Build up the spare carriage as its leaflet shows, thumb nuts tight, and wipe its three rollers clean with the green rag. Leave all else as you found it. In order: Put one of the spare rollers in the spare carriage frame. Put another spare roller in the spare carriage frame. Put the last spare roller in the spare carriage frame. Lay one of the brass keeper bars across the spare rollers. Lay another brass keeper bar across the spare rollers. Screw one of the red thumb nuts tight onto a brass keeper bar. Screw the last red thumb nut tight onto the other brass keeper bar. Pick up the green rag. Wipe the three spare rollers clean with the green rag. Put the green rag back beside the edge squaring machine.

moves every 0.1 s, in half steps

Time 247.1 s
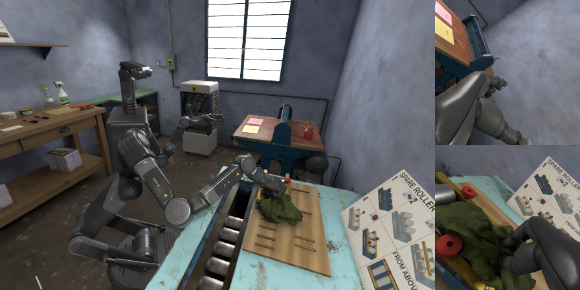C524 R562637426521598503598480492002t514534625i522550625m506551627r490543556l478542551e466626387 L502594562586490449449496414096t515512623i521394624m504394625r487393622l472396602e405663550

R522498570
R525504577
R525516583
R525522583
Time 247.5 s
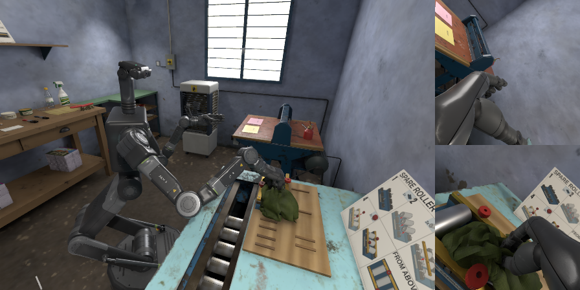C524 R567636441521598503598479492002t514534625i522550625m506551626r490543556l478542551e473627398 L501594562586490449449496414096t515512623i521394624m504394625r487393622l472396602e405663550

R527520577
R524506571
R520506576
R523514582
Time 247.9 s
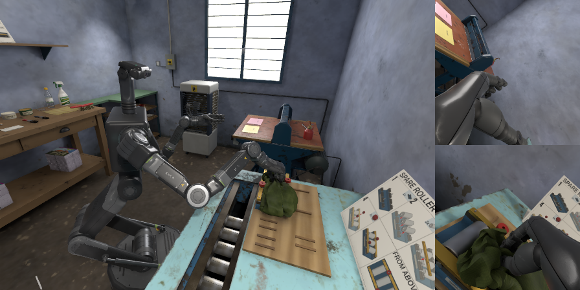C524 R572635455521598503597479492002t514534625i522550625m506551627r490543556l478542551e480627411 L501593562586490449449496414096t515512623i521394624m504394625r487393622l472396602e405663550

R525520581
R525516577
R522506574
R520508576
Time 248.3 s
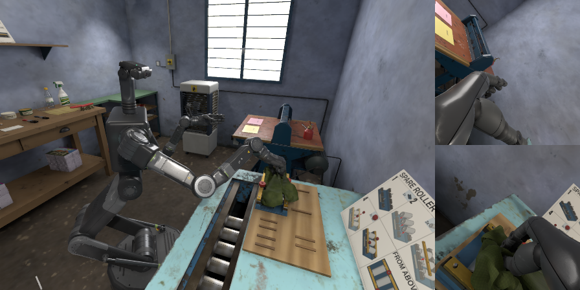C524 R577635468521598503597479491002t513534625i522550625m506551627r490543556l478542551e485625423 L501593562586490449449496414096t515512623i521394624m504394625r487393622l472396602e406663550

R511512565
R490508532e501500508
R488498473
R503496421
